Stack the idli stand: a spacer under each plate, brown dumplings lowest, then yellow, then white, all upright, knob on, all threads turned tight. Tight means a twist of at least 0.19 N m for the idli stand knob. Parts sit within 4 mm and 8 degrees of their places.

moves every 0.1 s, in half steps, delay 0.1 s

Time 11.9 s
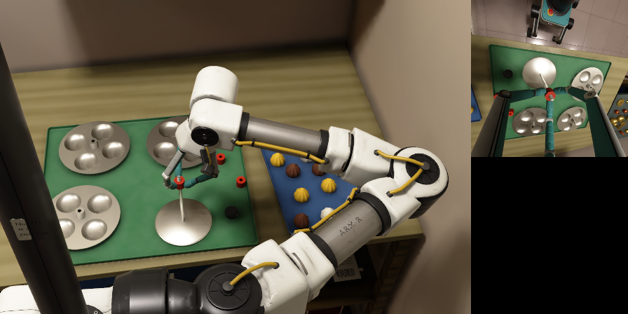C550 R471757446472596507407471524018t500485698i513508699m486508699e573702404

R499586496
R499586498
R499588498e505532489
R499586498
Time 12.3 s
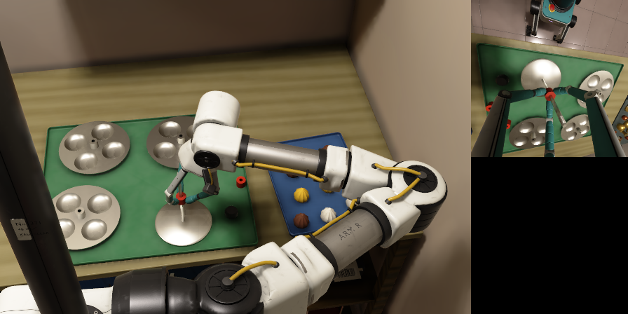C550 R471771446471595508408470524018t500485698i513508699m486508699e575709402

R499574498
R499560498
R499542498
R499528498
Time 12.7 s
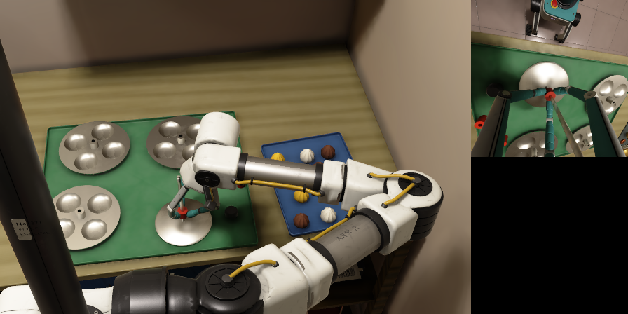C550 R471784446471595508408470524018t500485698i513508699m486508699e575713401

R499514498
hold
hold
hold
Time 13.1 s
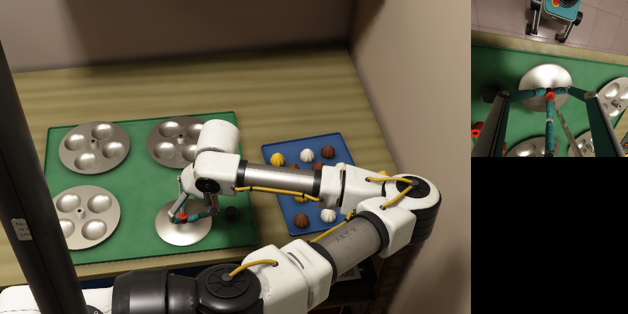C550 R471788446471595508408470524018t500485698i513508699m486508699e575715401

hold
R499500498t500505499i490495497m510496497
Rt500499500i500500501m500500501
Ri501500500m499500500
Rt500499500i501501500m499501500
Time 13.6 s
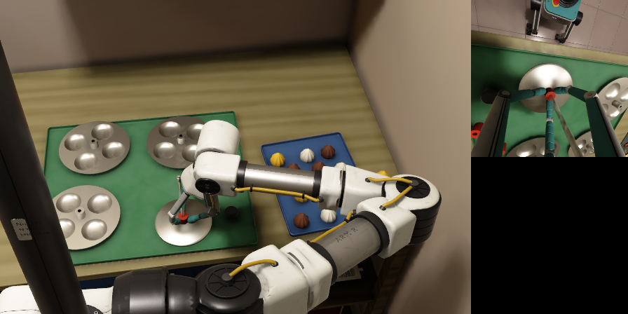C550 R471788446471595508408470524021t500484699i514509700m485509700e575715401

Rt500498500i501501499m499501499
R499494498t500497499i502501499m498501499
R499476498500500498500t500497500i503501500m497501500
R498450500499500496500t500498500i503502500
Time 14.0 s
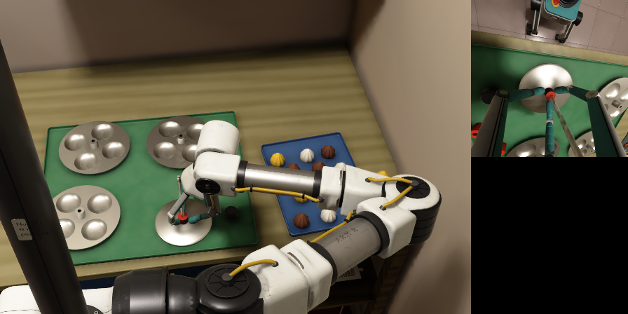C550 R471788446471595508408470524025t500481698i516510699m483510699e575715401

R496418499500498494500t500498501m498501500
R494392499498498491500t500498501i502501500m499501500
R494372499498496491500t500498501e487440526
R494362499496496491500e482432529
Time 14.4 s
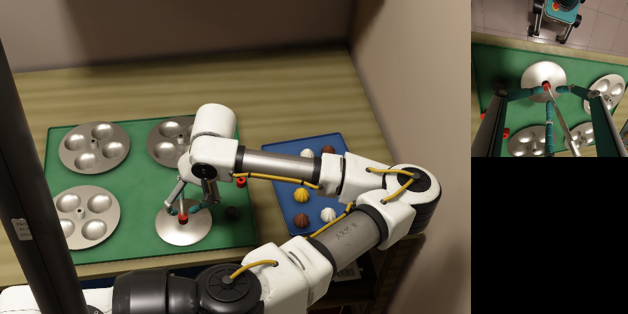C550 R471778446474596507407473524031t500479699i519511699m481511699e574711403

R494356499497496489500
R493356496497496489500
R491360496497496487500
R482376498497496487500
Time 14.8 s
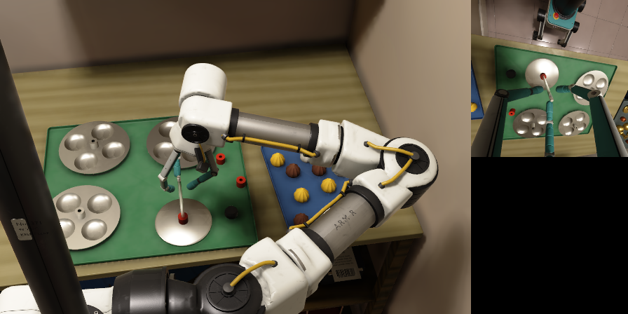C550 R471755446479598506405478522032t500478700i519511699m481511699e570700409

R457432499497498487500
R427496502497498489500e433484561
R402548506496498491500e414504571
R388570511498496491500
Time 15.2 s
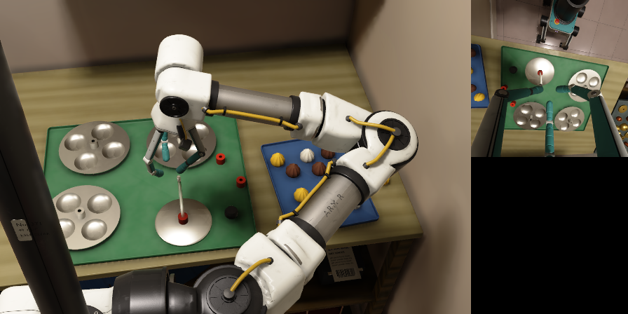C550 R464743446486599503403486521032t500478700i519511699m481511699e561692417

R380576511500496492500
R378578510500498492500
R378578510500498494500
R378578508500498494500
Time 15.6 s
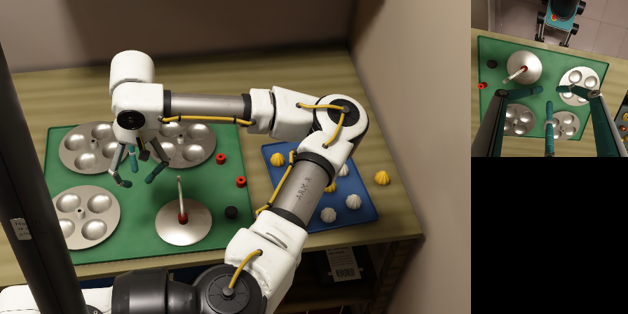C550 R448754448491600502402491519032t500478700i519511699m481511699e543695430

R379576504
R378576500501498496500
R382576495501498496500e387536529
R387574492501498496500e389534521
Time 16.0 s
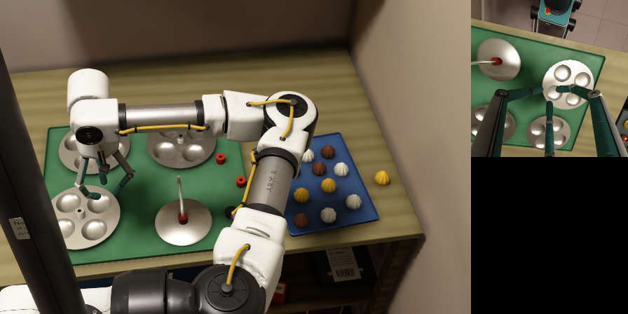C550 R427768450495600501402494519032t500478700i519511699m481511699e524702438

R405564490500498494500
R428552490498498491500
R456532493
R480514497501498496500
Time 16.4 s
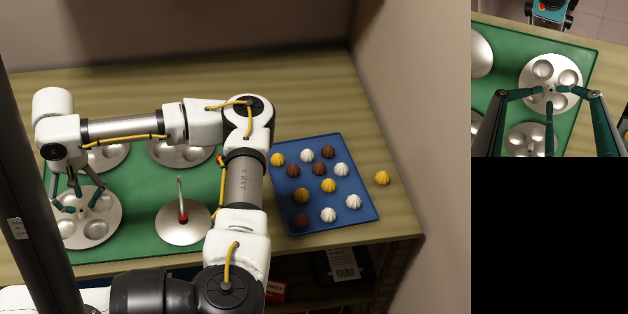C550 R413778449498600500402498518032t500478700i519511699m481511699e506706441

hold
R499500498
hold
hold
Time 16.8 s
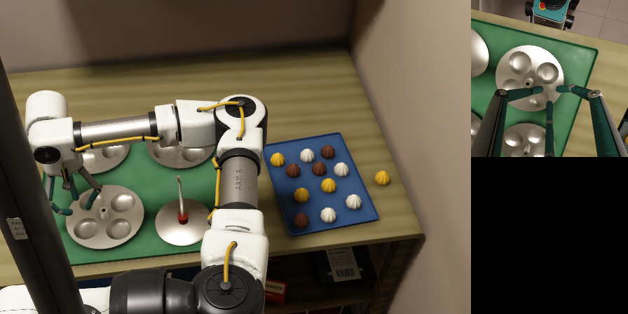C550 R411780448500600500401500517032t500478700i520511699m481511699e502707441

R499498498
R503498497
R519498499
R537500499
R562504499
R577508499t500502500i498499500m502499500
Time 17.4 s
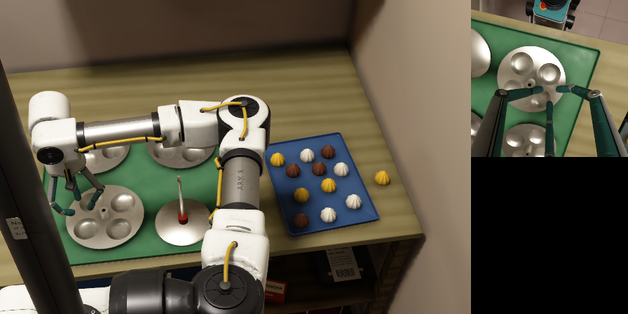C550 R413780448500600501401500517032t500478700i520511699m481511699e505707441

R565524498t500504499i496498499m504498499
R542536498t500509498i489494497m510494497
R519538499t500502500i498499500m502499500
R504528499t500497501i503501501m497502501
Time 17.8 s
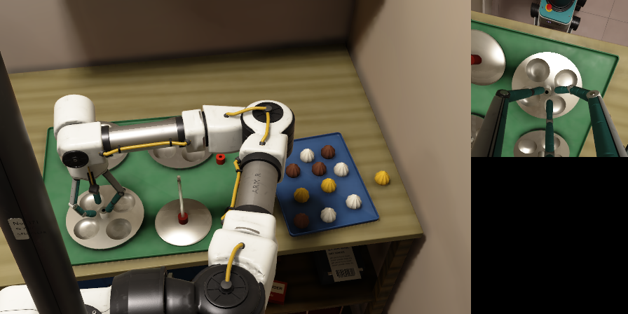C550 R423783449499600501401499517025t500481699i516510699m484509699e515710439

R500518498
Rm497501501
hold
Rt500503500i498499500m501499500
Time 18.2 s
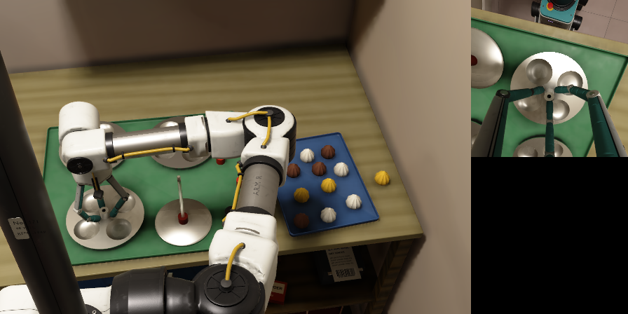C550 R425788449500600500401500517026t500480700i517509699m483510699e516712439

R499498498t500505500i496498500m504497500
Rt500505500
Rt500505500i497498500m504498500
Rt500501500i496498500m501500500
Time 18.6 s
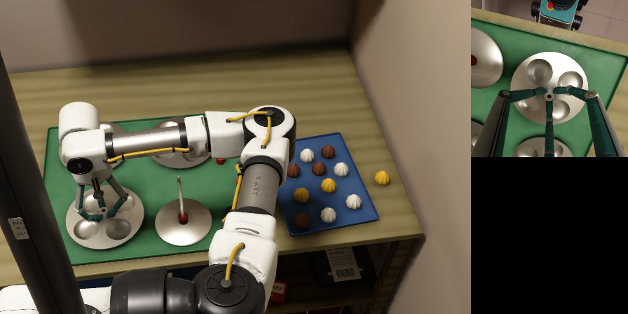C550 R425788449500600500401500517019t500484700i514508699m485508700e516712439

Rt500502499i499500500m501499499
Rt500508497i492496497m509494497
Rt500513495i486492494m516490494
Rt500512496
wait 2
R499478498
R499454498e501470502
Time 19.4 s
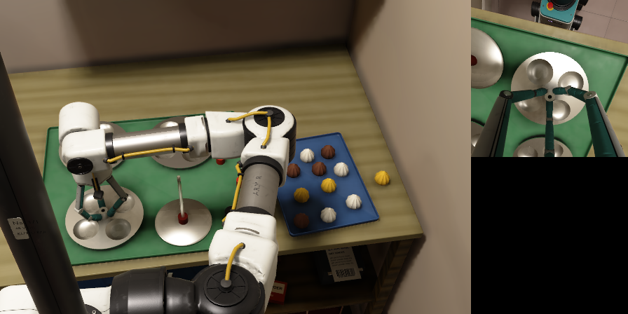C550 R425788449500600500401500517016t500487699i512507699m487508699e516712439

R500422498
R502398499
R507380498t500512496i484490493m517490493
R511372497t500514495i482489492m519489492
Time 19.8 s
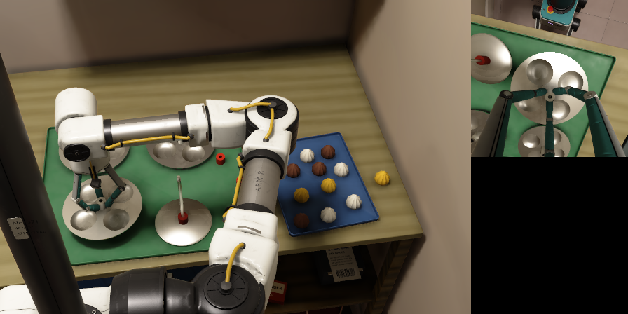C550 R425776449500600501401500517016t500487699i512507699m487508699e516706439

R520368495t500515495i480488491m521488491
R530368495499498498500
R547374495e541430486
R564386493i480489491
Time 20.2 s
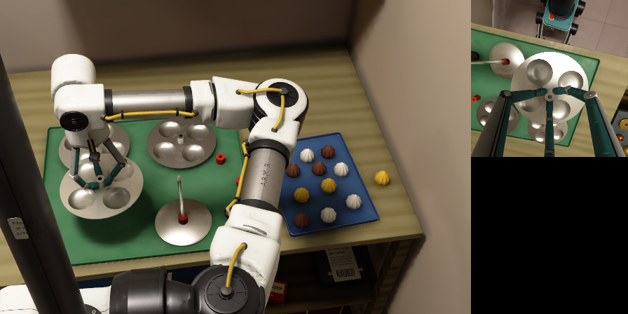C550 R428758448500600501401500517015t500487699i512507699m487508699e519695439

R587412491500496500500
R608440490500494500500
R622464490500492500500
R629476489498490500500
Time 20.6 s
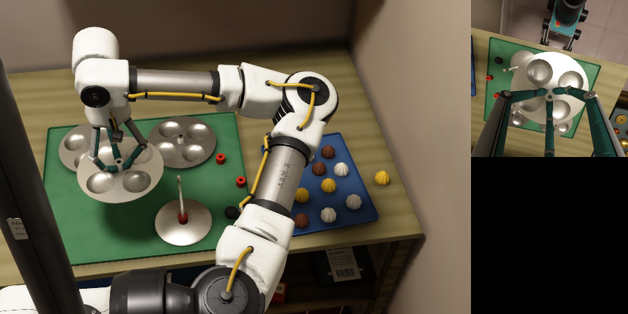C550 R443742448500600501401499514015t500487699i512507699m487508699e530687435

R628484491499484498500
R620492491499480498500e608512439
R597504494500482498500
R566514494500488498500
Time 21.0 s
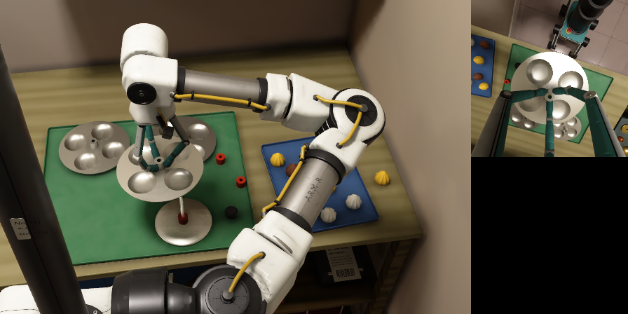C550 R464740446500600500400500505015t500487699i512507699m487508699e548688426

R534514496
hold
hold
hold
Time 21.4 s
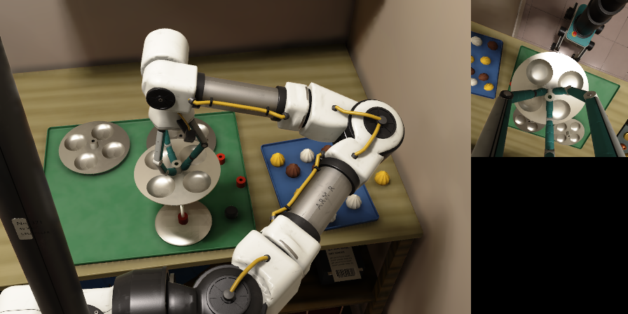C550 R471742446500600500400500502015t500487699i512507699m487508699e556690421

hold
R499498498
hold
hold
R499498498
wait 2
R497506497
R497512497
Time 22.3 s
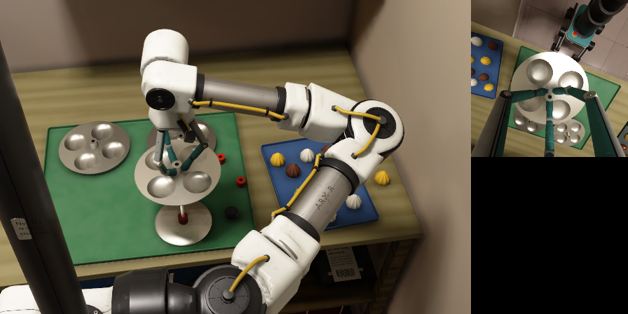C550 R471742446500600500400500502015t500487699i512507699m487508699e556690421

R499518498t500514495i479490491m521488491
R499516498
R499510498
hold
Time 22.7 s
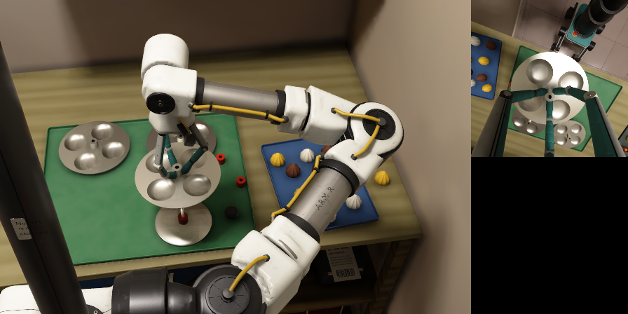C550 R471745446500600500400500502015t500487699i512507699m487508699e556692421

hold
R499498498
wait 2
R499518498
R499542498
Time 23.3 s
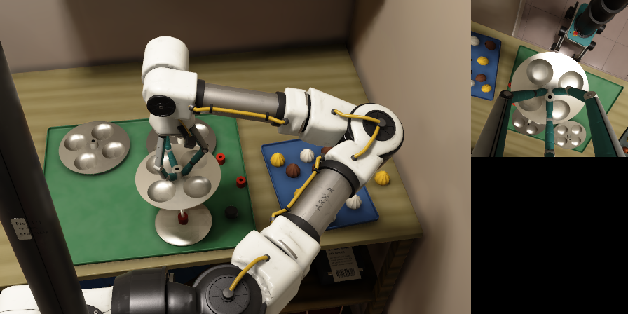C550 R471746446500600500400500502015t500487699i512507699m487508699e556692421

R499566498
R499580498
R497588497
R497592497e513546491
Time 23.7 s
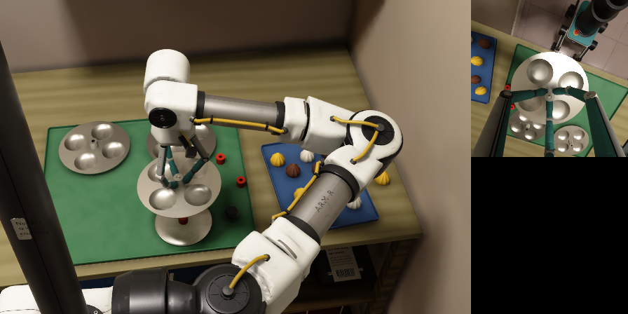C550 R471755446500600500400500502015t500487699i512507699m487508699e557697421

R497592497t500514496i480488491m522489491
R499590498
R499580498
R499566498
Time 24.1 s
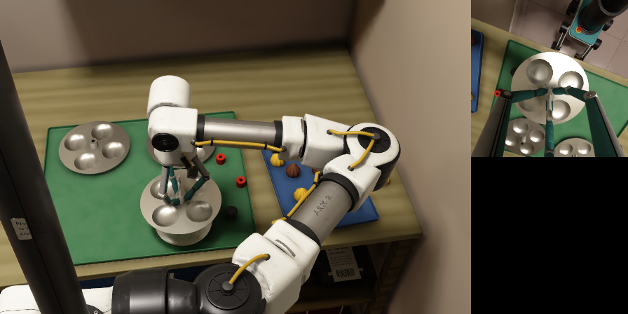C550 R471768446500600500400500502015t500487699i512507699m487508699e558705420

R499548498
R497530497
R497516497
Ri479490491
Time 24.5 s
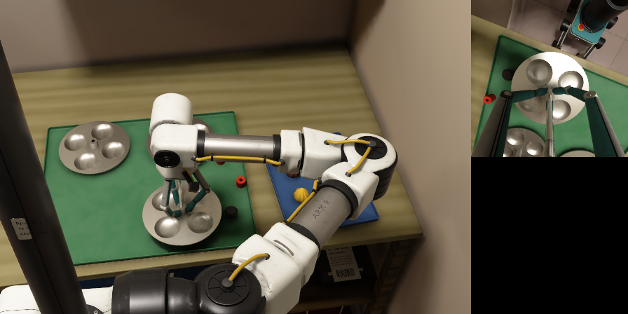C550 R471779446500600500400500502015t500487699i512507699m487508699e558710419

hold
hold
R499496498
hold
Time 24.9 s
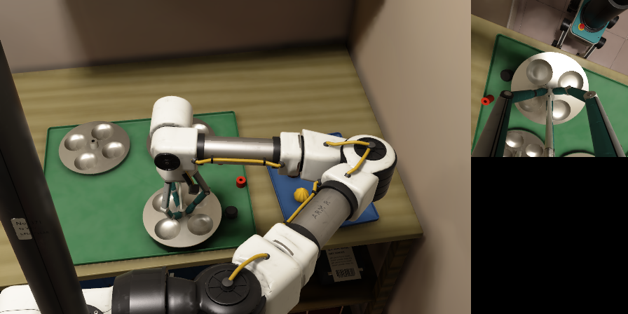C550 R471781446500600500400500502015t500487699i512507699m487508699e558711419

R499498498t500507498i489495496m511494496
Rt500499500i500499500m500499500
Ri501500500m499500500
Rt500499500i501501500m499501500
R499500498t500499500i501501500m499501500
Rt500498500i502501500m498502500
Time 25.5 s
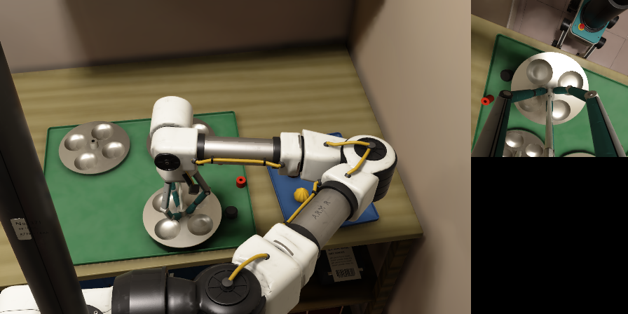C550 R471781446500600500400500502020t500485699i514508699m485509700e558711419

R498488501t500493500i505503500m495503500
R494466507500502500500m496502500
R487452528500508500500
R478452554500516500500t500493500i506504500m495503500
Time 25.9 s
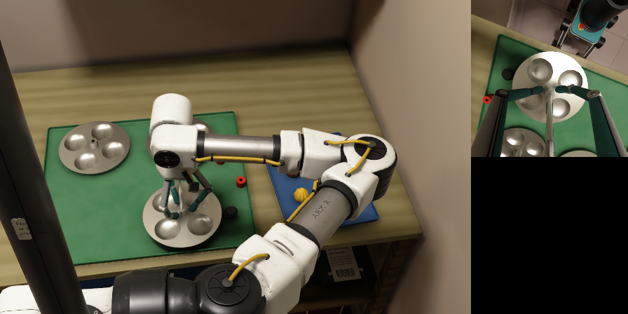C550 R470779447500600500400500502031t500478700i519511699m481511700e558710420

R491466578500522500500t500493500i506504500m494503500
R523484590500522500500e497486503
R567498587500522500500
R603506575500518500500
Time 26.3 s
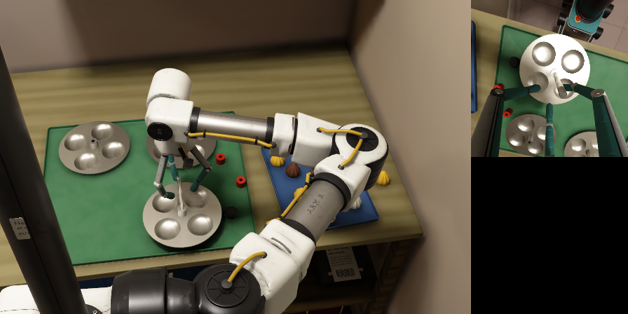C550 R471774459500600500401500513045t500471700i525515699m475514700e554707423

R624510562502516500500
R635510553502512500500
R639512546502510500500
R642510544500510498500
